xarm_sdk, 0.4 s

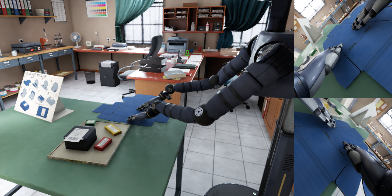R 680 -160 794, 12 5 -99, 91 40 13, 31, tips 56 104 74, 26 144 97, 4 156 98, -18 146 97, -39 120 89. L 674 42 795, 13 -4 -99, -95 29 -13, 31, tips 55 -104 74, 26 -143 97, 4 -156 99, -18 -145 98, -40 -123 85. Base. Camera 258 1043 1425, 33 -87 -37, -94 -35 -1
right.set_servo_cartesian([680.3, -159.7, 793.8, 172.4, 0.3, 113.7])
right.set_gripper_position(278)
right.move_thumb(55.8, 103.8, 74.4)
right.move_index(25.8, 143.9, 96.7)
right.move_middle(3.7, 156.3, 98.4)
right.move_ring(-17.7, 145.9, 96.6)
right.move_little(-39.3, 120.1, 88.7)
left.set_servo_cartesian([673.9, 41.9, 794.6, -172.5, 0.2, -106.8])
left.set_gripper_position(272)
left.move_thumb(55.3, -103.9, 74.1)
left.move_index(26.0, -143.4, 97.2)
left.move_middle(4.1, -155.7, 98.9)
left.move_ring(-17.6, -145.0, 97.7)
left.move_little(-40.3, -123.1, 84.9)
base.move(0.0, 0.0, 0.0)

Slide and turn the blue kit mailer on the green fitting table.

right.set_servo_cartesian([621.2, -161.9, 788.6, 174.0, 0.2, 114.0])
right.set_gripper_position(259)
right.move_thumb(55.6, 103.8, 74.4)
right.move_index(28.3, 144.4, 93.2)
right.move_middle(4.8, 151.2, 104.6)
right.move_ring(-17.7, 145.2, 96.2)
right.move_little(-39.2, 122.2, 85.5)
left.set_servo_cartesian([615.7, 41.9, 790.1, -174.0, 0.1, -106.9])
left.set_gripper_position(254)
left.move_thumb(55.4, -103.9, 74.0)
left.move_index(28.1, -144.2, 93.5)
left.move_middle(4.4, -150.9, 104.3)
left.move_ring(-17.4, -146.6, 94.0)
left.move_little(-40.4, -123.1, 84.9)
